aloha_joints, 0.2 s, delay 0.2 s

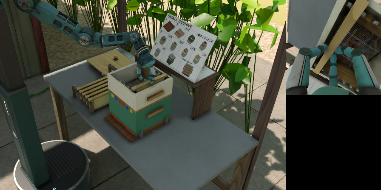R joints 46 50 50 -40 -63 -127, 461 -513 335, 0 -23 -97, 3 97 -23, 19, tips 0 -26 153, 12 7 149, -12 7 150. Torso joints 832. Base. Camera -522 -1620 1360, 52 61 -61, 77 -64 1
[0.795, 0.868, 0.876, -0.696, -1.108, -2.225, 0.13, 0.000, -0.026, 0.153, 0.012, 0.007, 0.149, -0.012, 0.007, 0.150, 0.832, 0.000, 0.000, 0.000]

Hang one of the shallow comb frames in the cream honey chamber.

[0.795, 0.866, 0.819, -0.718, -1.061, -2.180, 0.03, 0.000, -0.016, 0.150, 0.013, 0.007, 0.150, -0.011, 0.006, 0.150, 0.832, 0.000, 0.000, 0.000]
